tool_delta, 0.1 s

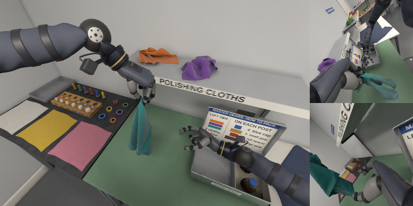R 128 511 319, -98 17 -10, -10 0 99, 60, tips 15 9 125, 24 84 125, 6 84 125, -10 40 66, -21 39 59. L -39 299 324, 0 100 0, -100 0 7, 0, tips 14 -44 124, 25 -48 125, 5 -49 126, -10 -43 56, -22 -42 51. Head 0 43. Camera 721, 0 68 73, 100 0 0

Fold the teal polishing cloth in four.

R500500500500500500499t500499500i500500500r500500500l500501500 L502497500500500518500t504474487i494513494m499514492r500500500l501500500
